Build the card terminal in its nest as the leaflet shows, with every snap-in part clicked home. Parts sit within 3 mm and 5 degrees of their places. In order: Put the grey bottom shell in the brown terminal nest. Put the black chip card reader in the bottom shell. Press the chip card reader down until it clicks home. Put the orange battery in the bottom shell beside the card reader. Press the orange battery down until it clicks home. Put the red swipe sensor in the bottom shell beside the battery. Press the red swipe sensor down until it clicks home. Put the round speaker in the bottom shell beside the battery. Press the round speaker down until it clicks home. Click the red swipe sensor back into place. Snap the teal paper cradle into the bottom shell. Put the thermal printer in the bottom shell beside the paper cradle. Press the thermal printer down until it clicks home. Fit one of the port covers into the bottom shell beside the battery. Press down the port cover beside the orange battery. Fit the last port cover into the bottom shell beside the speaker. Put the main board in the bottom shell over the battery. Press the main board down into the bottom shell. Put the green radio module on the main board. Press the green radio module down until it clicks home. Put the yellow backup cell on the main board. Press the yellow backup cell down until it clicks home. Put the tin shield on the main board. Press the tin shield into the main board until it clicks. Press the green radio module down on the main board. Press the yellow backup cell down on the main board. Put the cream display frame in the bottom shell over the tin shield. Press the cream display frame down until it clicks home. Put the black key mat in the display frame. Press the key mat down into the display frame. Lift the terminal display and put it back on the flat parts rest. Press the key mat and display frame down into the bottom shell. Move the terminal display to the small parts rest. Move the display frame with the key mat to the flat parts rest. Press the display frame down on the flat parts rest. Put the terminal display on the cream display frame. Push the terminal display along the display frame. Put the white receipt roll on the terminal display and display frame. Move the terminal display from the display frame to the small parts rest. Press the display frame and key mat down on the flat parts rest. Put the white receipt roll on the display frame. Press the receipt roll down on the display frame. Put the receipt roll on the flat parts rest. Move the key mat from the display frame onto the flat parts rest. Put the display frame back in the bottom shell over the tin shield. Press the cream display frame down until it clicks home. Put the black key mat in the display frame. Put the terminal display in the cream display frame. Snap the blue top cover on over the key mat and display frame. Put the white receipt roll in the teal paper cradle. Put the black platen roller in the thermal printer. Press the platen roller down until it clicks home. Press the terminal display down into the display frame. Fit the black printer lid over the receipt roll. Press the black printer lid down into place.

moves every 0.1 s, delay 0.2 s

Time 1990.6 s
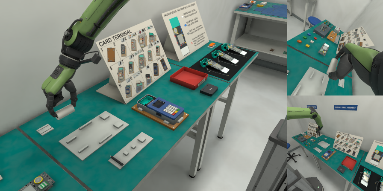C535 R440610390501600499433500426034t515513624i515579625m506544564r490542556e503511411

hold
R501500501
R501501502
R502502505
R503503508
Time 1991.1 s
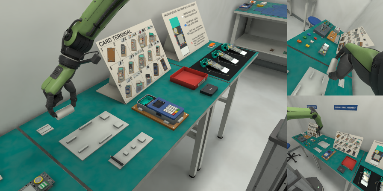C535 R439610390501600499433500426034t515513624i515579625m506544564r490542556e503511411

R506505513500499500500
R509506518
R513509525
R517512530
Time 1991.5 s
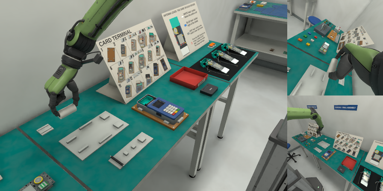C535 R441612394500600500433500426034t515513624i515579625m506544564r490542556e505513413

R520513531500499500500
R521512530
R523512529501499499500
R524512528501499499500
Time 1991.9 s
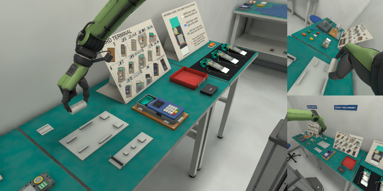C535 R447616405500600499434500425034t515513624i515579625m506544564r490542556e510518417

R524512527
R525511528500499500500
R526510527
R527510526500499500500
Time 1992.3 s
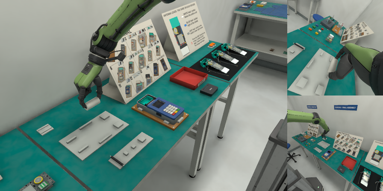C535 R456621417501600500435501424034t515513624i515579625m506544564r490542556e516523420

R527509525
R528509524500499500500
R530509523
R532509523
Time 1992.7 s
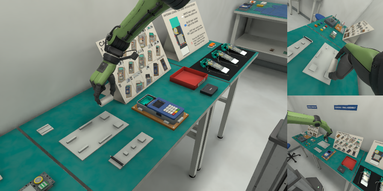C535 R467626429500600500436500423034t515513624i515579625m506544564r490542556e523528423

R532508523
R533508522500499500500
R534507520
R534507519
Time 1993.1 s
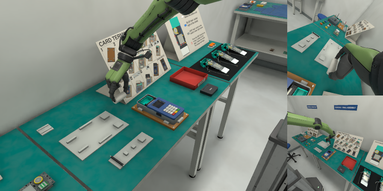C535 R480630439500600500436500423034t515513624i515579625m506544564r490542556e530532426

R534507517501499500500
R533506515
R528505512
R523503509500500500500
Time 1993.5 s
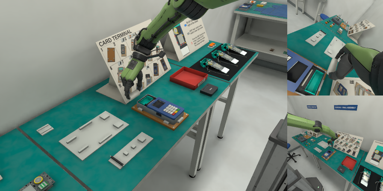C535 R494633447500600500437500422034t515513624i515579625m506544564r490542556e537536427

R516502506
R511501504
R507501502
R505500501
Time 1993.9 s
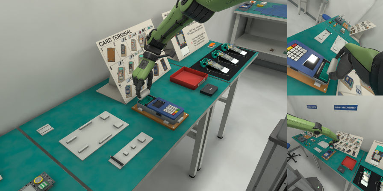C535 R504634452500600500438500422034t515513624i515579625m506544564r490542556e542538428

R503500500
R501500500500500500500
hold
hold
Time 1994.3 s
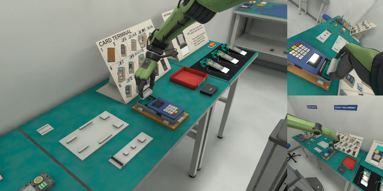C535 R506635453500600500438500422034t515513624i515579625m506544564r490542556e543539428

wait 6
R500500500
R499501501500501500500
hold
hold
hold
hold
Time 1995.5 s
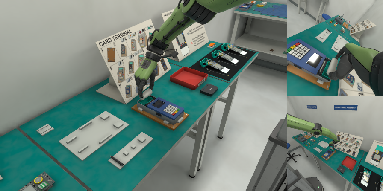C535 R505635453500600500437500422034t515513624i515579625m506544564r490542556e543539428

R500501500
R500502500500500500500
R500503500
R500503500
R501504499
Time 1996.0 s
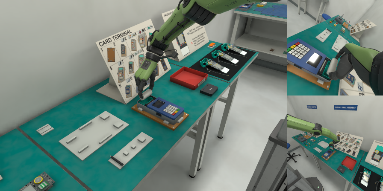C535 R505636453500600500437500422034t515513624i515579625m506544564r490542556e543540428

R500504500e500506500
R500504500
R500504500e500506500
R500504500
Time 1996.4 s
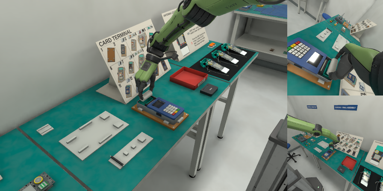C535 R505637453500600500437500422034t515513624i515579625m506544564r490542556e543541428

R500503500
R500502500
hold
hold
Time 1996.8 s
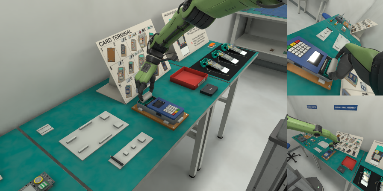C535 R505639453500600500437500422034t515513624i515579625m506544564r490542556e543543428

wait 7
R500501500
R500502500
R500503500
R500503500
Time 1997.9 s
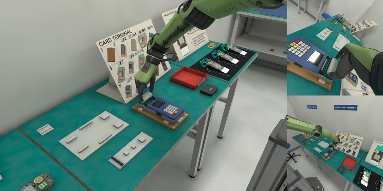C535 R505639453500600500437500422034t515513624i515579625m506544564r490542556e543543428

R500504499t502515499m500501499r500501500e500505500
R500504500
R500504500
R500503500
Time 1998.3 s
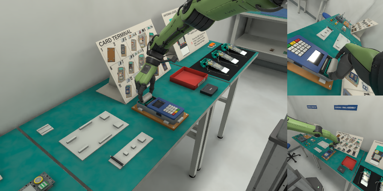C535 R505641453500600500437500422034t515513624i515579625m506545563r490543556e543545428

R500503499e500504500
hold
hold
hold
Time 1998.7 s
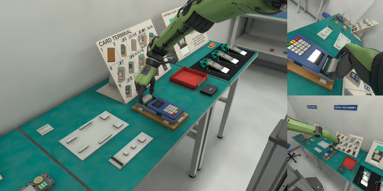C535 R505642453500600500437500423034t516513625i515579625m506545563r490543556e543546428

R501500500
hold
Rt500515498
hold
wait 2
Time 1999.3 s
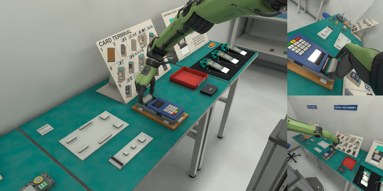C535 R505642453500600500437500422035t516513625i515579625m506545563r490543556e543547428

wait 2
Rt500511499i501488499
Rt500504500i500496500
Rt500499500i500501500
Rt500498500i500502500
Rt500497500i500503500
Rt500496500i500504500
Rt500495500i500506500m500499505r500498504
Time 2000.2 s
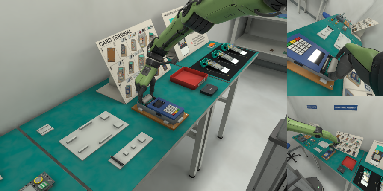C535 R505643453500600500437500422037t515511625i515581625m506545563r490543556e543547428

Rm500498507r500499505
Rm500498507r500499505
Rm500500506r500499505
Rm500500504r500499505
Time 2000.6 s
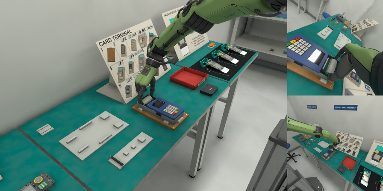C535 R505643453500600500437500422044t515506625i515587625m506544567r490542559e543547428

Rm500500503r500499504
hold
hold
R500497500
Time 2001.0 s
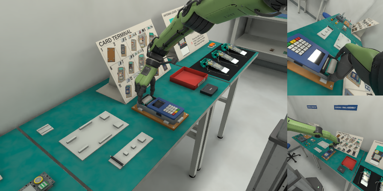C535 R505643453500600500437500422045t515505625i515588625m506543574r490540566e543547428

R500491500e500492500
R500484500e500485500
R500480499e500481500
R501482499e500482500
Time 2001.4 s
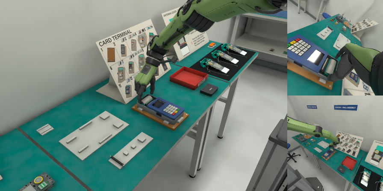C535 R505640453500600500437500422045t515505625i515588625m506543574r490540566e543545428

R501490499
hold
hold
hold
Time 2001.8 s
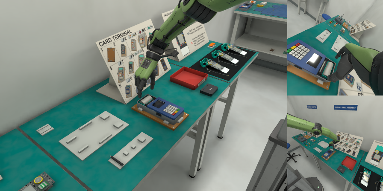C535 R506634453500600500437500422045t515505625i515588625m506543574r490540566e543539428

hold
hold
hold
hold
hold
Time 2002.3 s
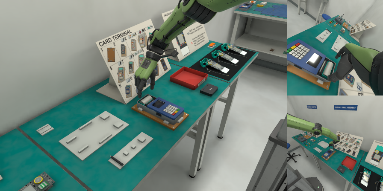C535 R506634453500600500437500422045t515505625i515588625m506543574r490540566e543539428

hold
R492497494499502498500t500499500i500501500
R484494487497503495500t500498500i500502500
R476490478496505491500
R473488471494507488500t500498500i500502500
R474489467494508487500
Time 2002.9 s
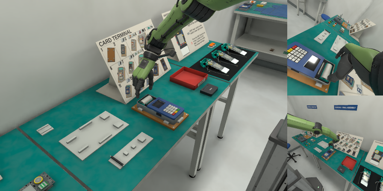C535 R503633450503600498435500424047t515504625i515589625m506543574r490540566e541537428

R478492466495509487500t500498500i500502500
R481497467498511488500
R482502468501513490500t500498500i500502500
R483508471504514492500
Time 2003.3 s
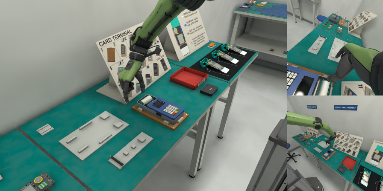C535 R493629437521597490428508431050t515502625i515591625m506543574r490540566e532528428

R484511474507514495500
R485513477509513498500
R487512479510512500500
R490511481510512501500
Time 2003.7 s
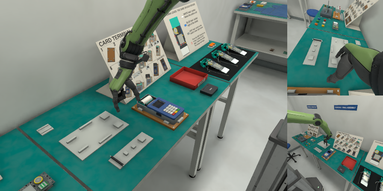C535 R487631424530595489418520447052t515501625i515593626m506543574r490540566e525523426

R491509483510511503500
R492508484510511504500
R494505484509511505500
R496503484509511506500
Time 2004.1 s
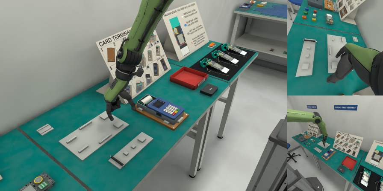C535 R482636416528596498410525465052t515500625i515593626m506543574r490540566e521520425

R497500484509511507500
R497499483508512507500
R497497483506513508500
R496498480503513509500
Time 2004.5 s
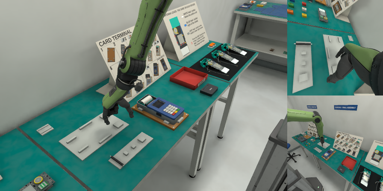C535 R479638409520598506404521483052t515500625i515593626m506543574r490540566e520519424

R496500477500513510500
R495505473496514509500
R495509470494514508500
R495511468494514507500
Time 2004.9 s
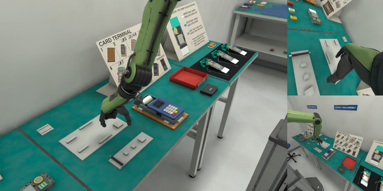C535 R477638400509599508400509503052t515500625i515593626m506543574r490540566e522523424

R495509468496515505500
R497505471499516504500
R499500475501517502500
R503497480502517501500
